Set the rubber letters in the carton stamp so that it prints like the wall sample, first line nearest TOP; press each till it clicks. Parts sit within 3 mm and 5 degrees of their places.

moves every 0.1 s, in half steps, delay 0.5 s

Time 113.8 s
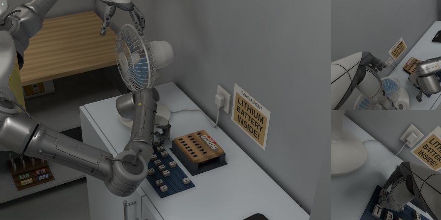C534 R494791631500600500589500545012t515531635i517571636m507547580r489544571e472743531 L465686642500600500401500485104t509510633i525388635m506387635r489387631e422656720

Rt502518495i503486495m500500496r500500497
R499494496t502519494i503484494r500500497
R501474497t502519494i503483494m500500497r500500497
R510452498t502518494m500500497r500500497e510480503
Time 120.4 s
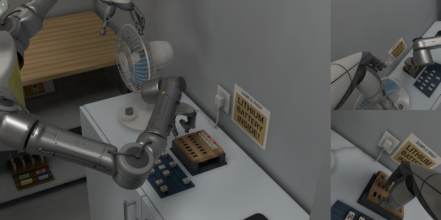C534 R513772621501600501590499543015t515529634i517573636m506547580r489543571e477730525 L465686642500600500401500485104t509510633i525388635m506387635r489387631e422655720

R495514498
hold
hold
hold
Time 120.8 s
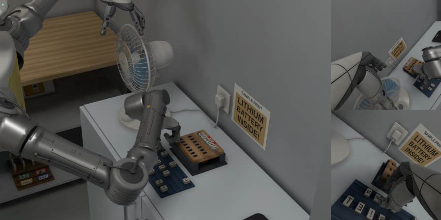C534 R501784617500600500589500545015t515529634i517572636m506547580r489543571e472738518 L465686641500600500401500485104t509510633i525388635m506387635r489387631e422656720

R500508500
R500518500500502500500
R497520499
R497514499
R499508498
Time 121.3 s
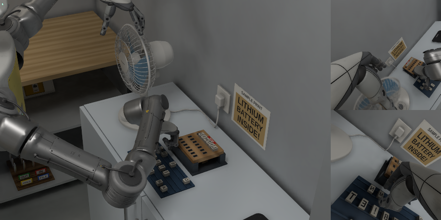C534 R501787617500600500589500545015t515529634i517573636m506547580r489543571e471740517 L465686641500600500401500485104t509510633i525388635m506387635r489387631e422655720

hold
hold
hold
Rt501504500i500495500
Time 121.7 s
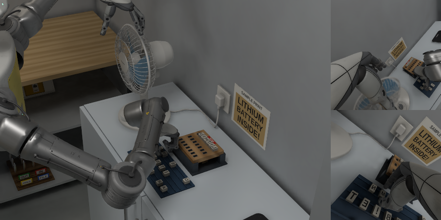C534 R501790617500600500589500545015t515529634i517573636m506547580r489543571e471741517 L465686642500600500401500485104t509510633i525388635m506387635r489387631e422655720

Rt501505500i500494500
Rt501505500i500493500
Rt501505500i501493500
Rt500501499i500497499
Rt501508498i501492497m500500499r500500499
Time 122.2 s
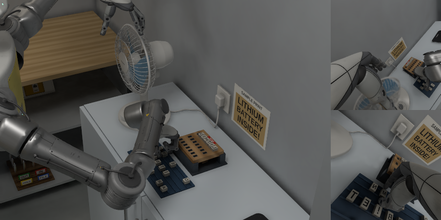C534 R501791617500600500589500545013t515530634i517572636m506547580r489543571e470742517 L465686642500600500401500485104t509510633i525388635m506387635r489387631e422655720

Rt501514496i502486495m501500496r500500497
Rt502519494i503484494
R497486499t502518494m500500497r500500497
R497464499t502518494i503483494m500500497r500500497
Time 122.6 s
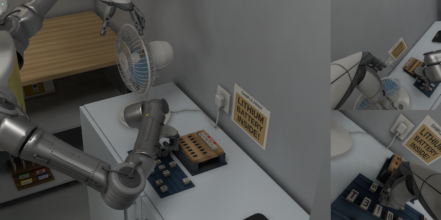C534 R501791617500600500589500545007t516533635i517566636m506547580r489543571e470742517 L465686641500600500401500485104t509510633i525388635m506387635r489387631e422655720

R503440501t501517495i502483494m500500497r500500497e514474503
R510422505t502517495m500500497r500500497e519464512
R519416512t502517495m500500497r500501497e522458519
R535420519t502518494m500500497r500501497e523454528
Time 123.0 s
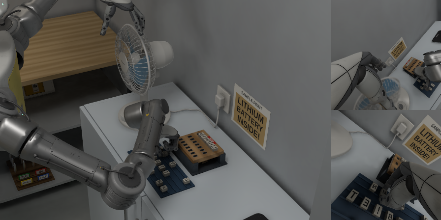C534 R501791617500600500589500545005t516534634i518565635m507547576r489543568e470742517 L465686642500600500401500485104t509510633i525388635m506387635r489387631e422655720

R549436527t502518494m500500497e520458537
R564458534t502518494m500500497r500501498e515470546
R572482537499500498500t502517494m500501498e510482550
R574506538t502517494m500501498r500501499
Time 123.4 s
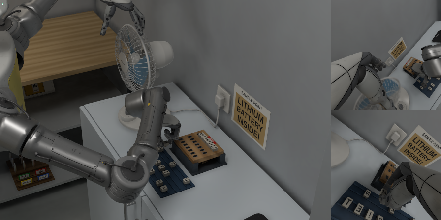C534 R503778618500600500590500545005t516535634i517565635m507547573r489544564e473736518 L465686641500600500401500485104t509510633i525388635m506387635r489387631e422656720

R570524538t502517495r500501499
R561534532t502517495
R547536523t502517495
R531534514t502517494
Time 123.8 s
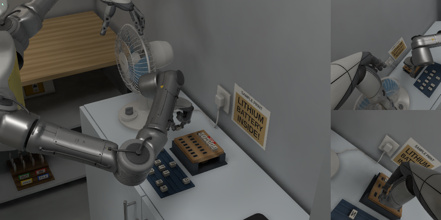C534 R517766625499600499589501545005t516535634i517565635m507548569r489545561e478727528 L465686642500600500401500485104t509510633i525388635m506387635r489387631e422656720

R515524507t502517494
Rt502517494
Rt502517495
Rt502517495
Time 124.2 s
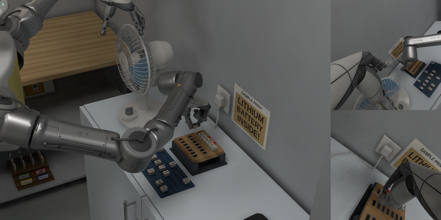C534 R529772632499600499589501545006t516535634i517565635m507548567r489546560e478726537 L465686642500600500401500485104t509510633i525388635m506387635r489387631e422656720

Rt502517495
R497504497t502518494
R499512496t502518494
R499514498502502499500t502518494
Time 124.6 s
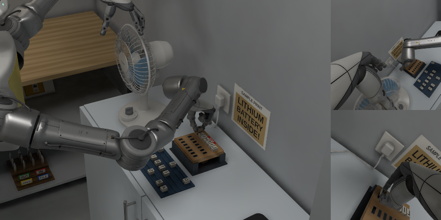C534 R532776634500600500589500545006t516535634i517565635m507548567r489546560e478727540 L465686642500600500401500485104t509510633i525388635m506387635r489387631e422656720

R497512499t502518494
R497508497t501518494
R497504497t501518495
R499502498t501518495
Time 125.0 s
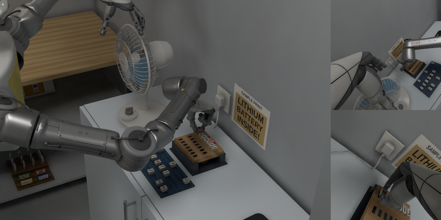C534 R532777634500600500589500545006t516534634i517565635m507548567r489546560e478727540 L465686642500600500401500485104t509510633i525388635m506387635r489387631e422656720

Rt501518494
Rt501518494
Rt501517494
Rt501517494
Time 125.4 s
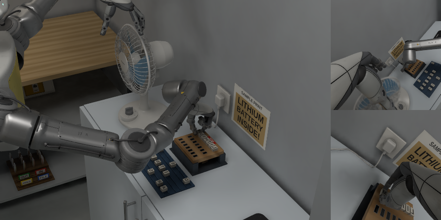C534 R532780634500600500590500544006t516534634i517565635m507548567r489546560e477729540 L465686642500600500401500485104t509510633i525388635m506387635r489387631e422656720

Rt500509498i501491498
Rt500501500i500501500
Rt500499500
Ri500501500
Ri500501500
Rt500499500i500502500
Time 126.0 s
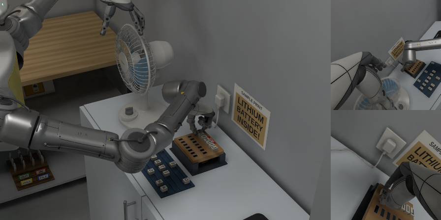C534 R533780634500600500590499544006t516534634i517565635m507548567r489546560e477729540 L465686642500600500401500485104t509510633i525388635m506387635r489387631e422656720

Rt499495500i499506500m500500501r500500501
Ri499507500m500500502r500498505
Rt499494500i499507500m500499507r500499506
Ri499506500m500499505r500499506
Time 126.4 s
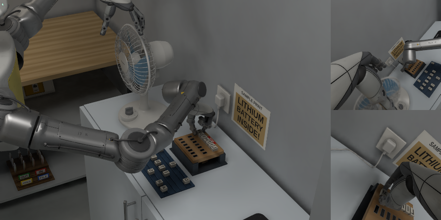C534 R533780634500600500590499544009t516532634i517566635m507548567r489546560e477729540 L465686642500600500401500485104t509510633i525388635m506387635r489387631e422656720

R497494497m499499508r500499506e498506505
R497484497t500499500m499500507r500499505
R493478494t500505500i501496500
R484478491t501512498i502488498m500501500r500500498
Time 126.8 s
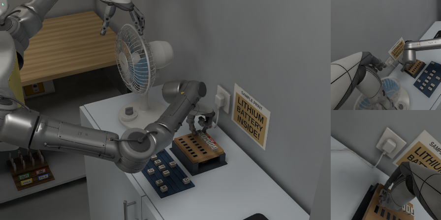C534 R533780634500600500590499544014t515530634i516571635m507548569r489545563e477729540 L465686642500600500401500485104t509510633i525388635m506387635r489387631e422656720

R476486488t500501500i500498500m500500501r500500501
R474496488t499500500i499500500m500500501r500500501
R479504491t499495501i499504501
R490512495
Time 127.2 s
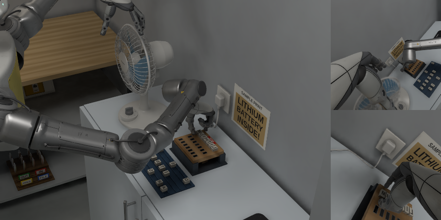C534 R532778634500600500590500544018t515527634i516576635m507547578r489544571e477729540 L465686642500600500401500485104t509510633i525388635m506387635r489387631e422656720

R497516497
R497520497
R497522497
R499520496i500501501
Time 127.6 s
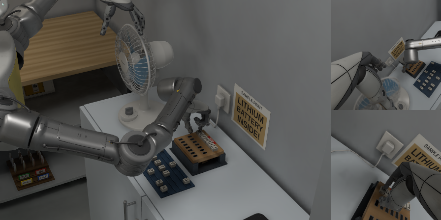C534 R528776632501600501590499544012t515531634i516571635m507547580r489544571e477729537 L465686642500600500401500485104t509510633i525388635m506387635r489387631e422655720

hold
hold
hold
R487502488i500503502
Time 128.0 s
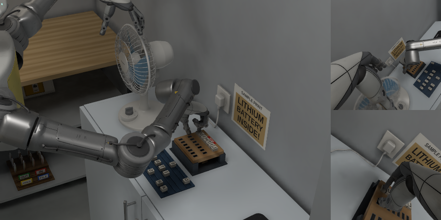C534 R527777632502600501590498544014t515529634i516571635m507547580r489544571e477730536 L465686641500600500401500485104t509510633i525388635m506387635r489387631e422655720

R474484478
R455480461e498504460
R435480446499498503500i500499499e493510443
R425492437i500498499e490512433
R425506437e486516435
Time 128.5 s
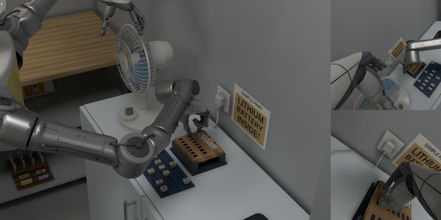C534 R527777632502600502590497544014t515529634i516571635m507547580r489544571e477730536 L465686641500600500401500485104t509510633i525388635m506387635r489387631e422656720

R428522440e481522439
R431530443e478524442
R437536447e476524447
R444540455498498501500e475526456
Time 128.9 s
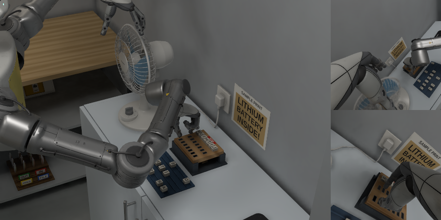C534 R515774621501600501590499545015t515529634i517573636m507547580r489544571e476731523 L465686641500600500401500485104t509510633i525388635m506387635r489387631e422655720

R461540470
R479534484
R491518493
R497506497
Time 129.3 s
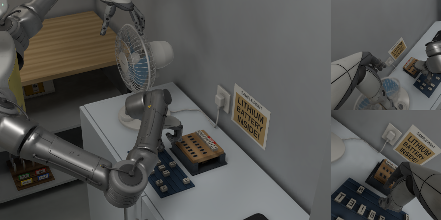C534 R500780609501600501590499545014t515529634i517572636m507547580r489544571e471737509 L465686642500600500401500485104t509510633i525388635m506387635r489387631e422656720

hold
hold
R498508501
R498518501
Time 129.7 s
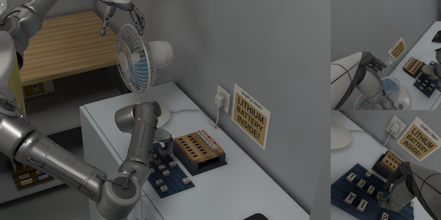C534 R495787605501600500589499545014t515529634i517572636m507547580r489544571e468740505 L465686641500600500401500485104t509510633i525388635m506387635r489387631e422656720

R497520499
R497514499501502502500
hold
R497500499500500500500
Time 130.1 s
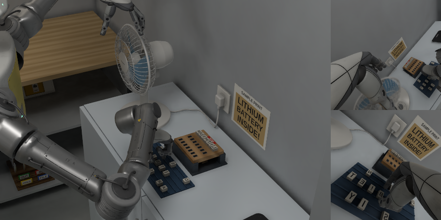C534 R495788605500600500589500545014t515529634i517572636m507547580r489544571e468741505 L465686641500600500401500485104t509510633i525388635m506387635r489387631e422656720

hold
hold
Rt500501500i499498500
Rt501504500i500495500
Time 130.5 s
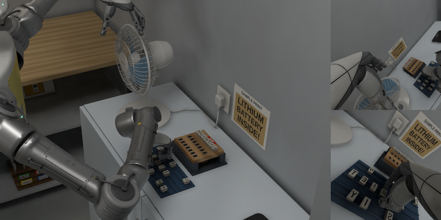C534 R495791605500600500589500545014t515529634i517572636m507547580r489544571e467742505 L465686641500600500401500485104t509510633i525388635m506387635r489387631e422656720

Ri500494500
Rt501504500i501494500
Rt501503500i501494500
Rt500501500i500496499
Rt501508498i501490497m500500498r500500498
Rt501515495i502485494m500500496r500500497
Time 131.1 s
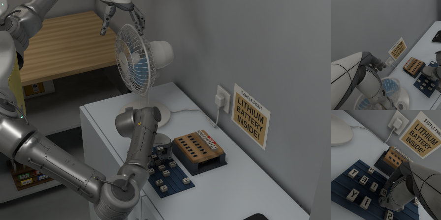C534 R495791605500600500589500545009t516532634i517568636m507547580r489544571e467742505 L465686641500600500401500485104t509510633i525388635m506387635r489387631e422656720

R500496500t502517495i503484494r500500497
R504476499t502518495i503483494m500500497r500500497
R513452500t502517495m500500497r500500497
R534438500t501517495m500500497r500500497e517468506
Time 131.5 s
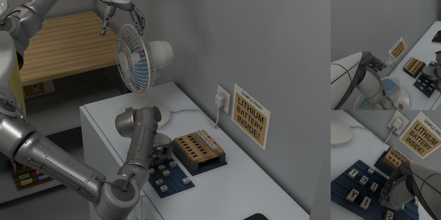C534 R495791605500600500589500545007t516533634i517565636m507547579r489544571e467742505 L465686641500600500401500485104t509510633i525388635m506387635r489387631e422656720

R556436500t501517495m500500497r500500497e521462509
R574446502t502517495m500500497r500501497e520464514
R584460502t502517495m500500497r500501497e517470517
R590474500t502517495m500500497e516476520
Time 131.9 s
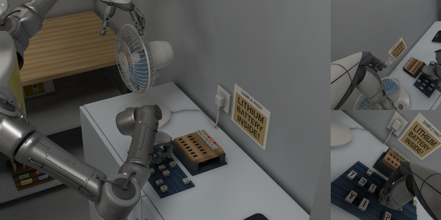C534 R496787605500600500589500545006t516534634i517564636m507547575r489544567e468739505 L465686641500600500401500485104t509510633i525388635m506387635r489387631e422656720

R592482500t502517495m500500497r500501498e513484523
R587492499t502517495m500501498
R577500501t502517495r500501499
R556512502t502517495m500501499
